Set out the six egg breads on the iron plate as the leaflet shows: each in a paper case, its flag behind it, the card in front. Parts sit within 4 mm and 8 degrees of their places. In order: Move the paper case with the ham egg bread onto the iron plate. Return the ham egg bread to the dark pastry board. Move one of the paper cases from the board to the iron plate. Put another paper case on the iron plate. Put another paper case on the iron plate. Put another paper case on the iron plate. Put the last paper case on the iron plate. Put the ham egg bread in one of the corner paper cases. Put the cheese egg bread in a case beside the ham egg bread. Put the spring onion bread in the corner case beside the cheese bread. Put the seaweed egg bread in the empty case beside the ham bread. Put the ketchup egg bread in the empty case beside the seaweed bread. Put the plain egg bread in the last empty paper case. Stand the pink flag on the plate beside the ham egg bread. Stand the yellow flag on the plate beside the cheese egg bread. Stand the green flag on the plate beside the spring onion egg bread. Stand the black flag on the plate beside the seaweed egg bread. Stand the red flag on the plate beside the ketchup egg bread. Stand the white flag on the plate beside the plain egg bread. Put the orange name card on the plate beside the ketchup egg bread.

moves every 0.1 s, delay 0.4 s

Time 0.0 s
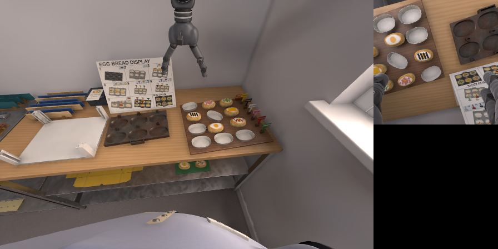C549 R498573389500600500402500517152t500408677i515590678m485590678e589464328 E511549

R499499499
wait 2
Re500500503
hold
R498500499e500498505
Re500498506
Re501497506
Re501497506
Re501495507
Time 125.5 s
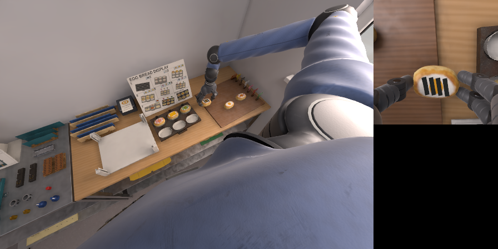C561 R535695409500600501408500460072t500452677i515546678m485546678e628557380 E469560

R461494467500498500500e468505516
R460495466499497500500e465507516
R460497467e462506516
R460498467500498500500e460505516
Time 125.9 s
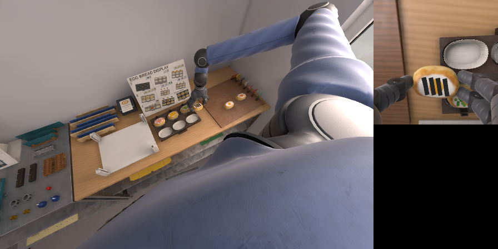C561 R518691395500600501410500457072t500452677i515546678m485546678e617558386 E469560

R460499466500497500500
R460501466499497500500
R460503467499498500500
R460504467500498500500e451512509
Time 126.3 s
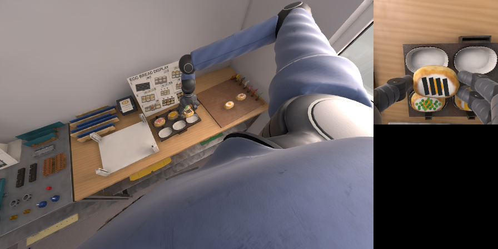C561 R501690380500600500411500454072t500452677i515546678m485546678e600560394 E469560

R461504467500497501500e450510506
R461504467500497501500e452509505
R465504470e457512502
R472502476500499500500e465509501
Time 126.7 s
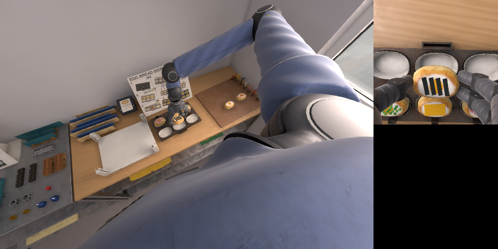C561 R484691366501600500413501451072t500452677i515546678m485546678e579564400 E469560

R481501483e473498501
R491500491500499501500e487495500
R497499497
hold
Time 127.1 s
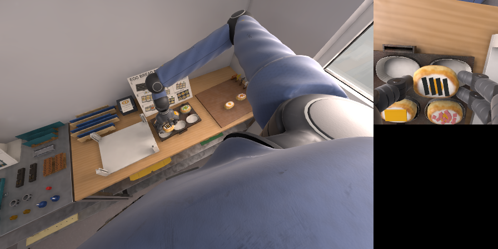C560 R468694352500600500415500448072t500452677i515546678m485546678e557569403 E469560

hold
hold
R497507499
R496514500
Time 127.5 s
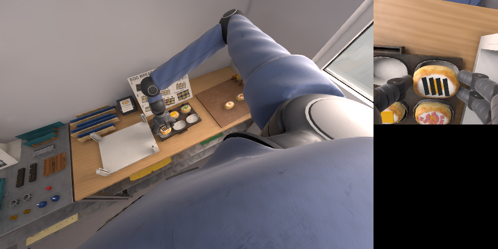C560 R465695350500600500415500447072t500452677i515546678m485546678e549568403 E469560

R498515499
R500512499t500501500
R500506499501501500500t500499500i500501500m500502500
R500501499t500495500i500506500m500505500
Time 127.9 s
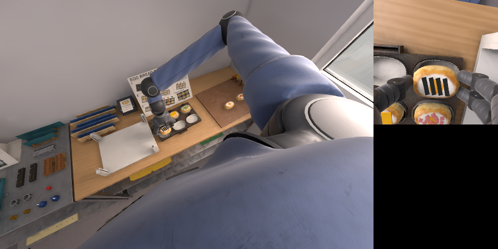C560 R464697350500600500415500447072t500452677i515546678m485546678e549569403 E469560

R500499498500500500500t500493500i500508500m500508500
Rt500494500i500507500m500507500
Rt500496500
hold
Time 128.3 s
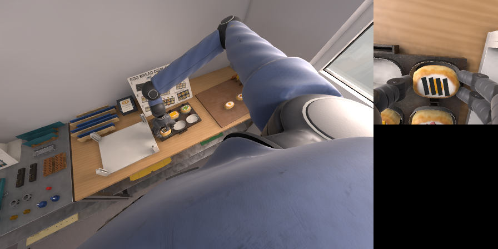C561 R464702350500600500415500448074t500451677i515547678m485547678e548573402 E469560

hold
Rt500501500
hold
hold
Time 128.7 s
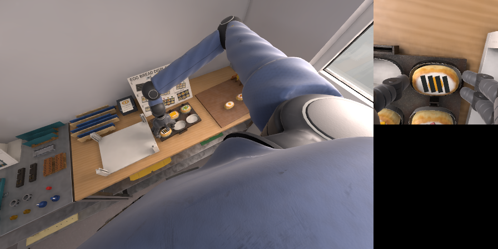C560 R464702350500600500415500448088t500444677i515554678m485554678e548573402 E469560

R500490499
R501482500t500496500i500504500m500503500
R506483502
R513488506m500503500e516488501
R524489512500501499500
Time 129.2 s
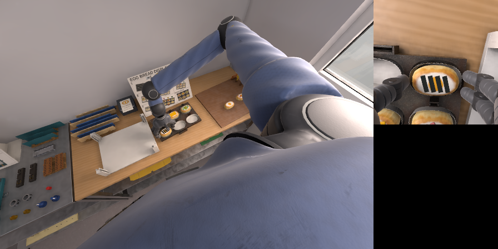C560 R464701350500600500415500448088t500444677i515554678m485555678e548573402 E469560

R535489517
R541492521500501500500
R545495523e561492492
R546497523500502500500e561491489
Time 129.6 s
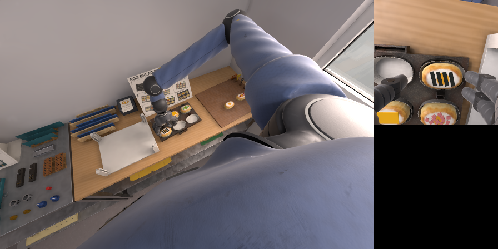C560 R469695352500600500415500448094t500441677i515558678m485557678e552568403 E469560

R546497523e559491486
R545498523e557491484
R545498524500501500500e556491481
R546497524500502500500
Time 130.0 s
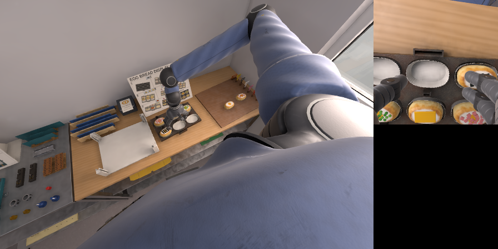C561 R487692363500600500414500449095t500441677i515558678m485558678e574564401 E469560

R546497523
R546497523500502499500
R545498523e544493476
R545498524501501500500e542491474
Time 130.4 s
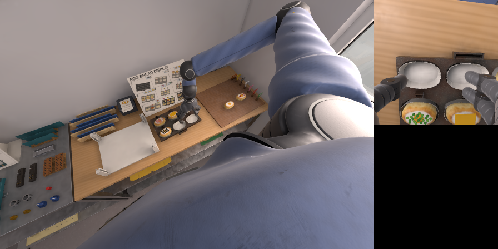C561 R507692374500600500413500451095t500441677i515558678m485558678e599559395 E469560

R546497524501501500500
R546497523500502499500
R546497523
R546497523501501500500
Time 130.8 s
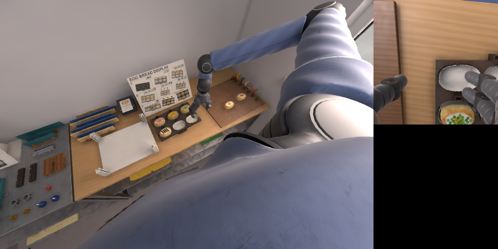C561 R527691385500600500412500453095t500441677i515558678m485558678e621557384 E469560

R545497523501502500500
R546498524
R546499524
R546499524501502499500
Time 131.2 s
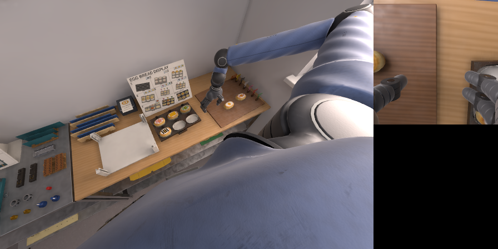C560 R547691396500600499411500454095t500441677i515558678m485558678e638555372 E469560

R545499523
R546500524500501500500
R545500523500501500500
R546500524501502500500
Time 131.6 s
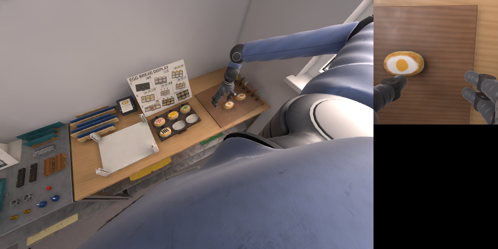C560 R568691408500600500410500456095t500441677i515558678m485558678e650554361 E469560

R546500524
R545500522501502499500
R541500520
R531499516
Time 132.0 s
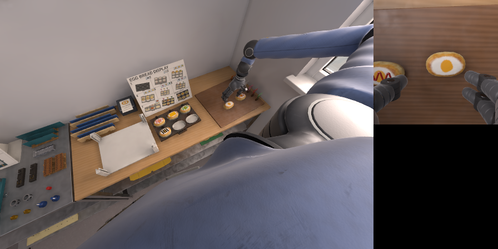C560 R588692419500600499409499458095t500441677i515558678m485558678e656553354 E469560

R522498511
R510498504
hold
hold
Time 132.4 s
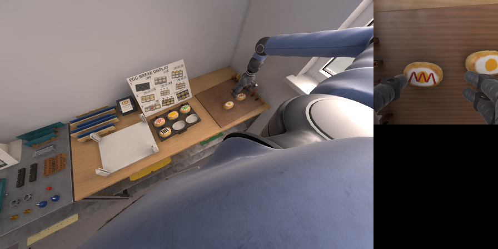C560 R607693429500600500408500460095t500441677i515558678m485558678e659553350 E469560

R500506499500501500500
R500515499
R500519499
R499520499
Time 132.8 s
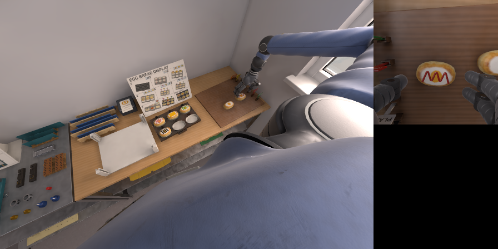C560 R611693431500600500408500460095t500441677i515558678m485558678e660553349 E469560

R499516499
R500510498
R500503498
hold
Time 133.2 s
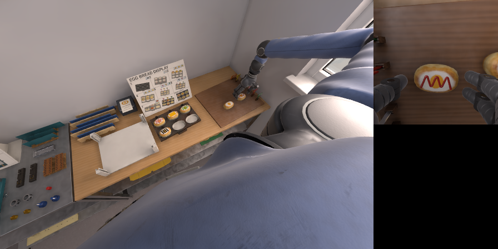C560 R611700432500600500408500461095t500441677i515558678m485558678e658554351 E469560

hold
Rt500505500i500496500m500496500
Rt500506500i500490500m500490500
Rt500505500i500495500m500495500
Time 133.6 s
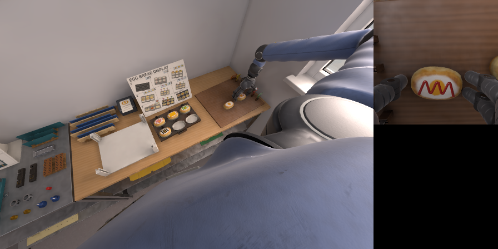C561 R611704431500600500408500461095t500441677i515558678m485558678e656556353 E469560

Rt500504500i500495500m500495500
Rt500504500i500496500m500497500
Rt500504500
Rt500502500i500498500
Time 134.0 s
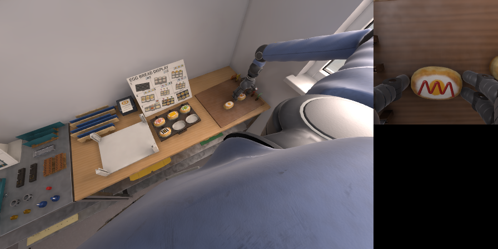C560 R611704432500600500408500461085t500445677i515552678m485552678e657556353 E469560

Rt500505499i500496499m500495499
hold
Rt500505500i500496500m500495500
Rt500504500i500496500m500496500
Rt500503500
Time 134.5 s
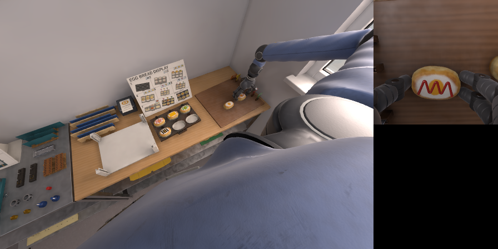C560 R611704431500600500408500461076t500450676i515548678m485548678e657556353 E469560

hold
R499497499t500501500i500498500m500498500
R498489498i500499500
R497480498m500499500
R490478496
R482479495500499500500t500501500
R471480492500498500500
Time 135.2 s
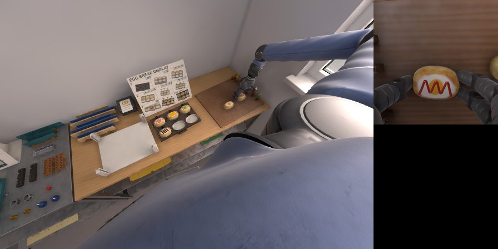C561 R611704431500600500408500461071t500452676i515545678m485545678e657556353 E469560

R462480489500498500500
R458481486499498499500
R458483484499498499500
R456489482500498500500t500501500
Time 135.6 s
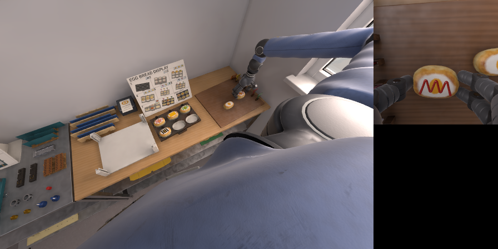C560 R605695430500600500408500460071t500452677i515546678m485545678e658554351 E469560

R456494480e489499514
R454496478499498500500
R453496477
R453498475500498500500
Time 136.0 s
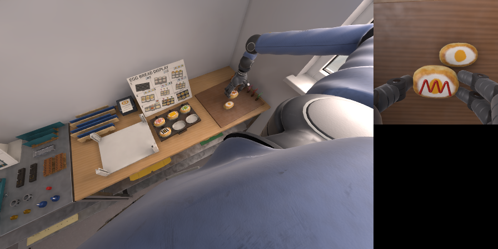C561 R587688424501600500410501457072t500451677i515546678m485545678e656554354 E469560

R453499475500498501500
R454501474
R454503474499498500500e477504522
R455504473e474505523
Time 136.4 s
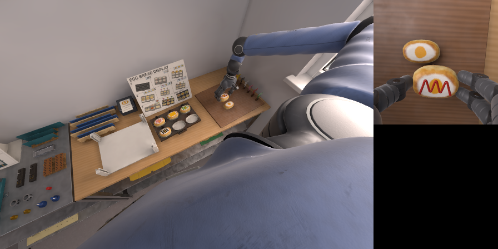C561 R567687415501600500411501455072t500451677i515546678m485545678e650554361 E469560

R455503473500498500500e473506522
R455503472
R456503472500499501500
R456504471
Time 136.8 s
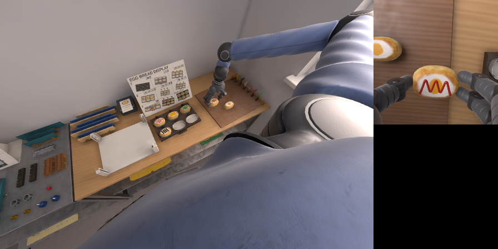C560 R547689404501600500412501452072t500451677i515546678m485545678e641557370 E469560

R456503472500498500500e464509522
R456503471e461509522
R456503471e460511520
R457502470499499501500e459512517
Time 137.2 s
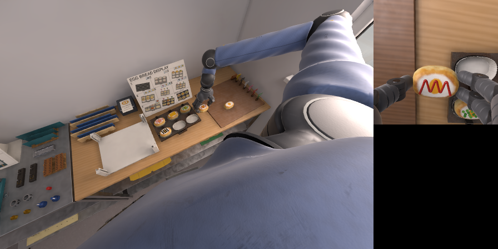C561 R528691391500600500413501451072t500451677i515546678m485545678e627560380 E469560

R457502470499498501500e457512516
R458503471e455511515
R461502473500499500500
R469501478
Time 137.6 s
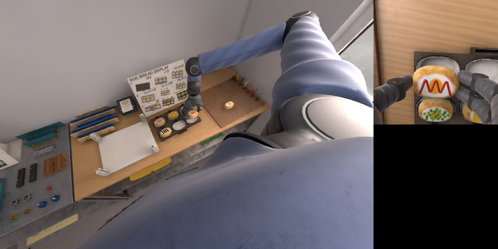C561 R509693379501600500414501449072t500451677i515546678m485545678e609565390 E469560

R479500484
R490499492
hold
hold
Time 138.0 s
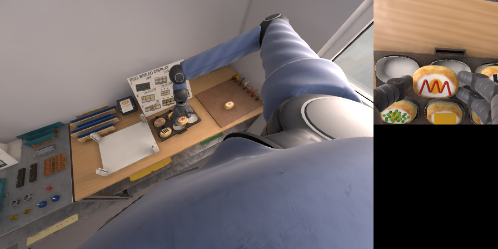C561 R491695367500600500415500448072t500451677i515546678m485545678e589570397 E469560

hold
hold
R499499498
hold
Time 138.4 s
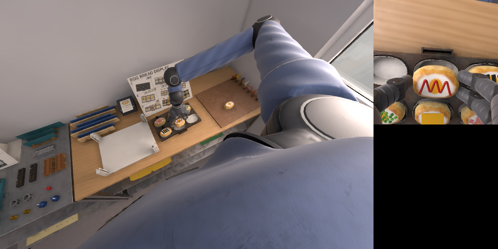C561 R488695364500600500415500448072t500451677i515546678m485545678e582572399 E469560

R500499499
R500499499
hold
hold
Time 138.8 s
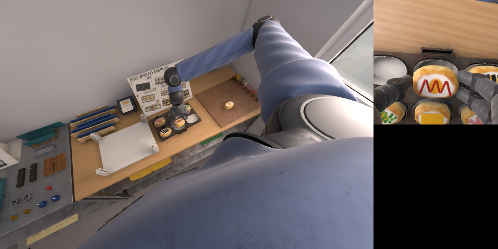C561 R488695364500600500415500448072t500451677i515546678m485545678e582572398 E469560

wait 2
R499507499
R498515499501500500500
R499516499
R499512499
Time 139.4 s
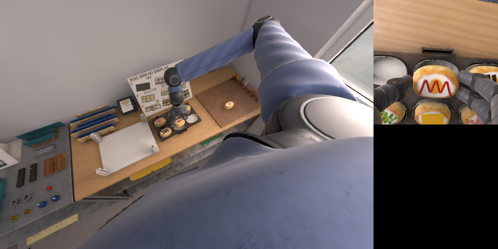C561 R488695364500600500415500448072t500451677i515546678m485545678e582572398 E469560

R500506499t500499500i500502500m500502500
Rt500496500i500506500m500506500
Rt500494500i500508500m500509500
R499499498t500494500i500507500m500508500
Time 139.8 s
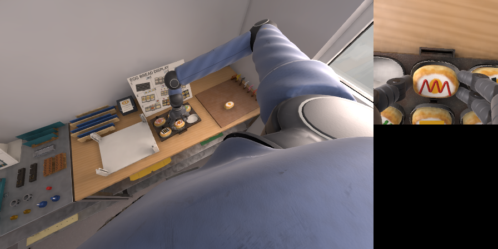C561 R487701365500600500415500448072t500451677i515546678m485545678e581575398 E469560

hold
Rt500498500m500502500
hold
hold
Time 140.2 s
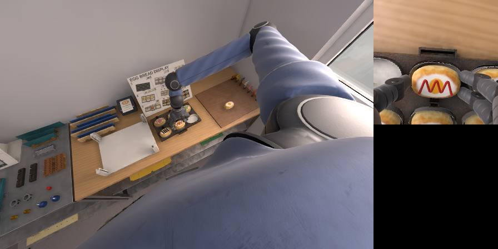C560 R487703365500600500415500448081t500447677i515551678m485550678e582576398 E469560

hold
R500490499e502492501
R501482500t500497500i500504500m500503500
R506482501
R513487504m500503500
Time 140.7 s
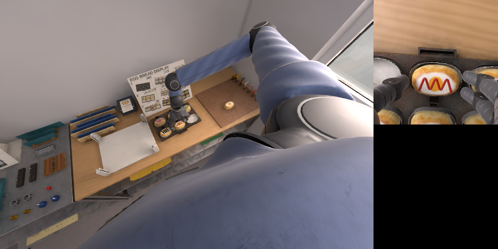C561 R487703365500600500415500448088t500444677i515554678m485555678e581576398 E469560

R524489510
R534489514
R541492517e550488484
R545495519e551487481
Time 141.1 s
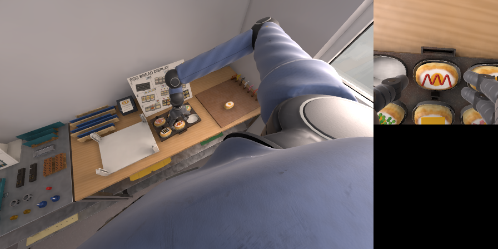C561 R489697365500600500415500447092t500442677i515557678m485556678e583572398 E469560

R547496520e552488478
R547496520e550488476
R546496519
R546496520
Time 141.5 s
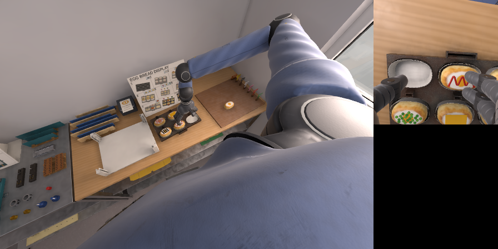C561 R502693372500600500415500447094t500441677i515558678m485558678e600568393 E469560

R546497520
R546497520
R547498520500501500500
R547499520e532490473
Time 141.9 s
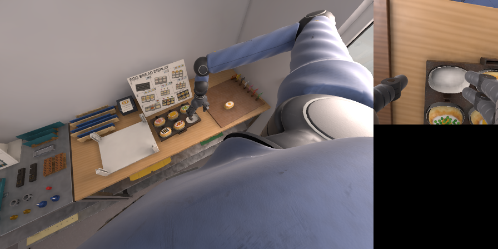C561 R523692381500600500415500447094t500441677i515558678m485558678e621562384 E469560

R546499519
R545499520
R546500520
R547500520
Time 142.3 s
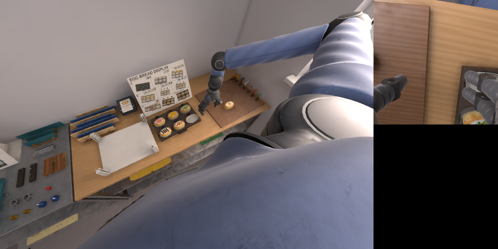C560 R543691391500600500415500448094t500441677i515558678m485558678e639559371 E469560

R544500518
R541499518
R531499513
R522499509
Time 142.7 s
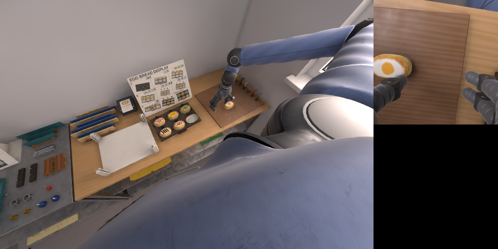C560 R564692401500600500415500448094t500441677i515558678m485558678e651556360 E469560

R510498504
R502498500
hold
hold
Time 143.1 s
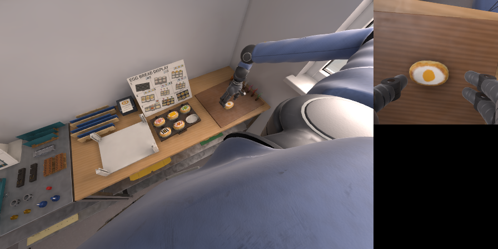C560 R581693409500600500415500448094t500441677i515558678m485558678e657554352 E469560

R498506498
R498514498
R498519499
R498520499
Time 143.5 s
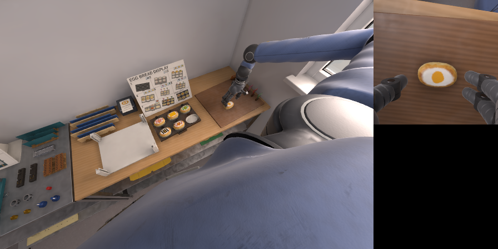C560 R584693410500600500415500448094t500441677i515558678m485558678e659554351 E469560

R498516499
R499511498
hold
hold
